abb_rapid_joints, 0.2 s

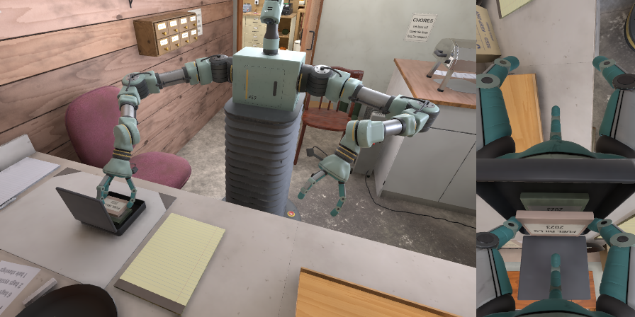R joints 79 57 -97 89 67 -50 2, 654 -380 76, 63 1 -77, 37 87 32, 94, tips 0 -65 147, 53 32 146, -33 19 146. L joints 72 73 -75 122 -120 66 -126, 486 280 158, 44 -37 -82, -87 -41 -28, 126, tips 0 71 147, 61 -35 147, -62 -36 146. Torso joints 324. Camera 1133 247 722, -78 -26 -57, -33 94 2
T_ROB_R: MoveAbsJ [79.3,56.5,-97.3,88.8,67.0,-49.9,2.5], vmax, fine, tool0;
T_ROB_R: g_MoveTo 94.3;
T_ROB_R: Set_thumb [0.0,-65.0,146.5];
T_ROB_R: Set_index [53.0,31.8,146.3];
T_ROB_R: Set_middle [-33.4,19.3,145.8];
T_ROB_L: MoveAbsJ [72.0,72.7,-75.2,122.5,-120.3,65.8,-126.5], vmax, fine, tool0;
T_ROB_L: g_MoveTo 125.5;
T_ROB_L: Set_thumb [0.0,70.8,146.5];
T_ROB_L: Set_index [60.7,-34.9,146.6];
T_ROB_L: Set_middle [-62.1,-35.5,146.4];
Set_torso [324.1];

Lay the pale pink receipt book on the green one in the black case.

T_ROB_R: MoveAbsJ [77.3,55.8,-97.1,87.5,64.5,-48.2,3.0], vmax, fine, tool0;
T_ROB_R: g_MoveTo 78.8;
T_ROB_R: Set_thumb [-1.0,-52.0,147.5];
T_ROB_R: Set_index [39.3,14.1,145.4];
T_ROB_R: Set_middle [-33.7,19.3,145.6];
T_ROB_L: MoveAbsJ [71.9,72.7,-75.2,122.5,-120.3,65.8,-126.5], vmax, fine, tool0;
T_ROB_L: Set_thumb [0.0,70.6,146.5];
T_ROB_L: Set_index [61.0,-35.0,146.5];
T_ROB_L: Set_middle [-62.2,-35.9,146.4];
